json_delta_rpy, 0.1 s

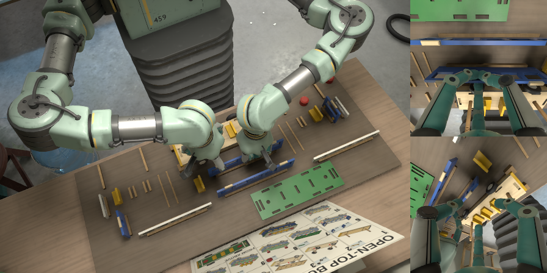R 451 -53 143, -12 14 -98, -98 -16 10, 65, tips 0 -41 147, 36 21 146, -35 20 147. L 478 60 73, 0 0 -100, 50 -87 0, 1, tips 0 6 146, 7 -3 146, -11 -6 147. Base. Camera 781 -131 914, -44 9 -89, 38 92 -9

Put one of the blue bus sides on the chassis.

{"right": {"position": {"x": 7.3, "y": -2.2, "z": 1.8}, "rotation": {"roll": -0.6, "pitch": -0.6, "yaw": 4.0}}, "left": {"grip": 0.00}}
